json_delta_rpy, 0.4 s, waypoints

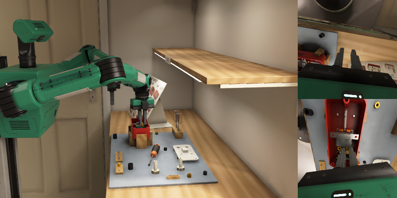R 570 79 119, 0 1 -100, 94 35 0, 10. L 402 280 178, -1 0 -100, -8 100 0, 20. Base. Camera 595 -1499 577, 0 98 -21, 100 -1 -1

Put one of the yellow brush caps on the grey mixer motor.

{"right": {"position": {"x": -0.1, "y": -1.3, "z": -5.9}, "grip": 0.00}, "left": {"position": {"x": -0.1, "y": -0.2, "z": 0.1}, "rotation": {"roll": 0.0, "pitch": -0.1, "yaw": 0.0}}}
